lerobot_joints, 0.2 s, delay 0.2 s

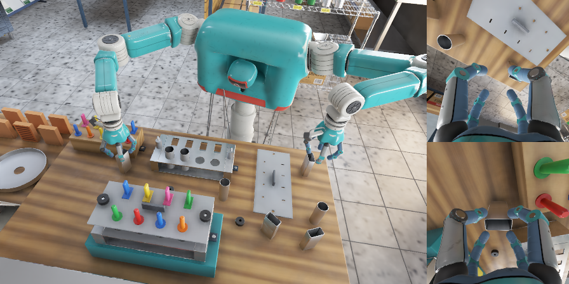R joints 76 53 -70 75 88 -86 -94, 558 -296 96, 0 0 -100, -67 75 0, 48, tips 0 -31 123, 30 0 123, 0 30 123, -30 0 122. L joints 86 89 -78 125 -77 83 -37, 368 341 184, 0 0 -100, 0 -100 0, 50, tips 0 32 123, 32 0 123, 0 -31 123, -32 0 123. Torso joints 414. Camera 1059 209 810, -67 -23 -70, -36 93 5
{"right_j1.pos": 75.6, "right_j2.pos": 53.0, "right_j3.pos": -69.6, "right_j4.pos": 75.3, "right_j5.pos": 88.3, "right_j6.pos": -86.1, "right_j7.pos": -94.5, "right_grip.pos": 38, "right_thumb_x.pos": 0.0, "right_thumb_y.pos": -31.5, "right_thumb_z.pos": 122.5, "right_index_x.pos": 29.8, "right_index_y.pos": 0.0, "right_index_z.pos": 122.5, "right_middle_x.pos": 0.0, "right_middle_y.pos": 30.1, "right_middle_z.pos": 122.6, "right_ring_x.pos": -30.4, "right_ring_y.pos": 0.0, "right_ring_z.pos": 122.4, "left_j1.pos": 86.0, "left_j2.pos": 89.4, "left_j3.pos": -77.7, "left_j4.pos": 125.0, "left_j5.pos": -77.3, "left_j6.pos": 82.7, "left_j7.pos": -36.8, "left_grip.pos": 39, "left_thumb_x.pos": 0.0, "left_thumb_y.pos": 31.6, "left_thumb_z.pos": 123.2, "left_index_x.pos": 31.5, "left_index_y.pos": 0.0, "left_index_z.pos": 123.0, "left_middle_x.pos": 0.0, "left_middle_y.pos": -31.5, "left_middle_z.pos": 123.0, "left_ring_x.pos": -31.5, "left_ring_y.pos": 0.0, "left_ring_z.pos": 123.0, "t1.pos": 414.4}

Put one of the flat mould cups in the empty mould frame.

{"right_j1.pos": 74.7, "right_j2.pos": 52.2, "right_j3.pos": -70.0, "right_j4.pos": 74.7, "right_j5.pos": 87.6, "right_j6.pos": -85.3, "right_j7.pos": -94.2, "right_grip.pos": 28, "right_thumb_x.pos": 0.0, "right_thumb_y.pos": -25.0, "right_thumb_z.pos": 122.8, "right_index_x.pos": 24.3, "right_index_y.pos": 0.0, "right_index_z.pos": 122.9, "right_middle_x.pos": 0.0, "right_middle_y.pos": 25.1, "right_middle_z.pos": 123.3, "right_ring_x.pos": -25.6, "right_ring_y.pos": 0.0, "right_ring_z.pos": 123.0, "left_j1.pos": 86.0, "left_j2.pos": 89.4, "left_j3.pos": -77.7, "left_j4.pos": 125.0, "left_j5.pos": -77.3, "left_j6.pos": 82.7, "left_j7.pos": -36.7, "left_grip.pos": 39, "left_thumb_x.pos": 0.0, "left_thumb_y.pos": 31.6, "left_thumb_z.pos": 123.3, "left_index_x.pos": 31.4, "left_index_y.pos": 0.0, "left_index_z.pos": 123.6, "left_middle_x.pos": 0.0, "left_middle_y.pos": -31.4, "left_middle_z.pos": 123.6, "left_ring_x.pos": -31.4, "left_ring_y.pos": 0.0, "left_ring_z.pos": 123.6, "t1.pos": 414.4}
